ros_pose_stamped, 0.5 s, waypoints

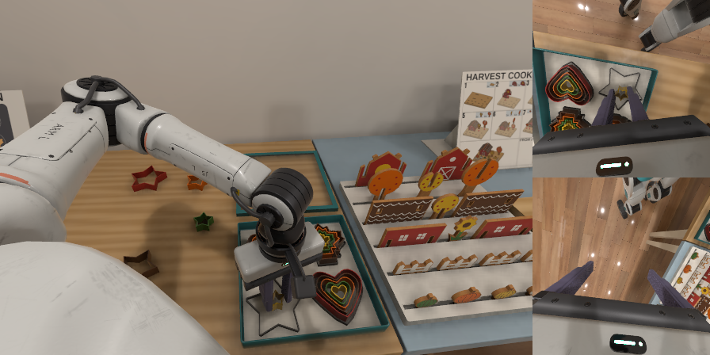R 300 -369 324, 0 0 -100, 56 83 0, 128. L 324 188 39, 0 0 -100, -90 43 0, 29. Base. Head 40 40. Camera 135 55 527, 58 49 -64, 65 -76 0
right_pose: {position: {x: 0.3003, y: -0.3695, z: 0.3236}, orientation: {x: 0.295, y: 0.956, z: 0.000, w: 0.001}}
right_gripper: {position: 0.1280}
left_pose: {position: {x: 0.3241, y: 0.1882, z: 0.0389}, orientation: {x: 0.533, y: -0.846, z: 0.000, w: 0.002}}
left_gripper: {position: 0.0285}
base: {forward: 0.0000, left: 0.0000, turn_left: 0.000}
head: {pan: 0.701, tilt: 0.699}

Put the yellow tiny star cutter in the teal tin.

left_pose: {position: {x: 0.3242, y: 0.1883, z: 0.0252}, orientation: {x: 0.533, y: -0.846, z: 0.000, w: 0.002}}
left_gripper: {position: 0.0595}
head: {pan: 0.700, tilt: 0.699}
